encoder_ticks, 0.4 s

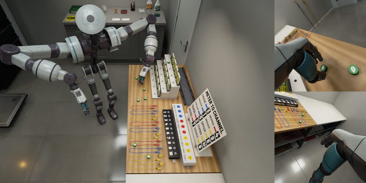R joints -4 115 22 135 64 -52 72, 579 -308 1097, 0 0 -100, 100 0 0, 119, tips 21 -14 152, 30 130 154, 6 130 155. L joints 76 104 -88 135 97 -25 -38, 375 371 896, 2 -3 -100, -58 82 -4, 38, tips 21 -29 153, 30 -87 155, 6 -87 154. Torso joints 485. Base. Camera 1521 -386 2194, -58 35 -73, 51 86 1
1999,3356,2294,3580,2772,1458,2870,119,21,-14,152,30,130,154,6,130,155,2910,3229,1048,3589,3148,1758,1615,38,21,-29,153,30,-87,155,6,-87,154,485,0,0,2048

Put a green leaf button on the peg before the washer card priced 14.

1997,3357,2294,3579,2772,1459,2870,119,21,-14,152,30,130,154,6,130,155,2908,3225,1046,3587,3142,1764,1618,38,21,-28,153,30,-86,155,6,-87,154,485,0,0,2048
